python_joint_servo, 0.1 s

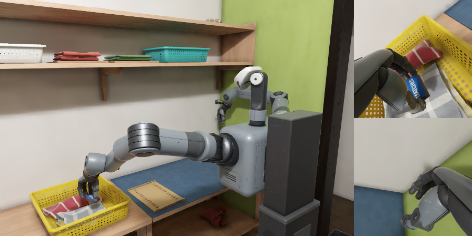R joints 99 77 -97 62 -88 60 -148, 701 -419 275, 0 0 -100, 91 -42 0, 45, tips 17 16 124, 26 78 124, 6 78 125, -15 78 121. L joints 73 119 -103 113 83 -24 26, 473 563 103, 0 0 -100, -99 -15 0, 49, tips 17 -12 124, 26 -78 125, 6 -77 125, -15 -71 121. Torso joints 607. Base. Camera -602 804 663, 82 -53 -20, -55 -84 -2
right.servo_j([1.730, 1.343, -1.694, 1.074, -1.537, 1.045, -2.582])
right.gripper.move(0.045)
right.move_thumb(0.017, 0.016, 0.124)
right.move_index(0.026, 0.078, 0.124)
right.move_middle(0.006, 0.078, 0.125)
right.move_ring(-0.015, 0.078, 0.121)
left.servo_j([1.274, 2.077, -1.796, 1.973, 1.443, -0.416, 0.456])
left.gripper.move(0.049)
left.move_thumb(0.017, -0.012, 0.124)
left.move_index(0.026, -0.078, 0.125)
left.move_middle(0.006, -0.077, 0.125)
left.move_ring(-0.015, -0.071, 0.121)
torso.move(0.607)
base.move(0.000, 0.000, 0.000)

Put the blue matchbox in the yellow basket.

right.move_index(0.027, 0.078, 0.125)
left.servo_j([1.251, 2.066, -1.816, 1.953, 1.442, -0.374, 0.446])
left.gripper.move(0.034)
left.move_thumb(0.017, -0.018, 0.123)
left.move_index(0.026, -0.075, 0.124)
left.move_middle(0.006, -0.074, 0.124)
left.move_ring(-0.015, -0.072, 0.121)
